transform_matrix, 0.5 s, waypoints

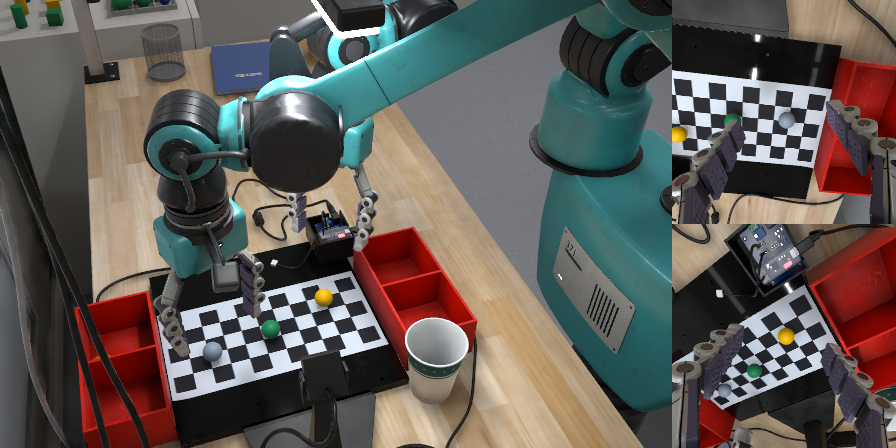R 474 -99 116, 10 12 -99, -74 67 1, 79. L 646 23 117, 1 0 -100, 93 36 1, 83. Camera 665 570 716, -22 -73 -65, -96 29 0
right matrix: -0.665 -0.740 0.104 0.474 -0.730 0.673 0.125 -0.099 -0.162 0.007 -0.987 0.116; gripper: 0.079
left matrix: -0.360 0.933 0.005 0.646 0.933 0.360 0.001 0.023 -0.001 0.005 -1.000 0.117; gripper: 0.083

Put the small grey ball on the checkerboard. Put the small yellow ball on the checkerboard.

right matrix: -0.663 -0.741 0.110 0.466 -0.731 0.672 0.123 -0.120 -0.165 0.001 -0.986 0.139; gripper: 0.116
left matrix: -0.361 0.933 0.004 0.641 0.933 0.361 0.001 0.047 0.000 0.004 -1.000 0.138; gripper: 0.116
